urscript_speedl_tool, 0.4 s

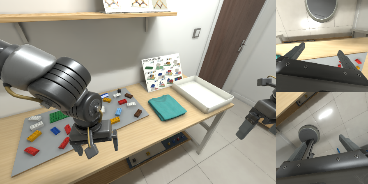R 375 322 229, 0 100 0, 99 0 14, 110. L -138 407 222, 0 100 0, -99 0 -14, 110. Base. Head -8 36. Camera 659, 0 59 81, 100 0 0

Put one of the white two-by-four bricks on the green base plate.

speedl(in_tool([0.000, 0.000, 0.000, 0.00, 0.00, 0.00]), a=5) # right
rq_move(0) # right
speedl(in_tool([0.000, 0.000, 0.000, 0.00, 0.00, 0.00]), a=5) # left
rq_move(0) # left
set_base([-0.045, 0.005, -0.558])
set_head([0.00, 0.00])
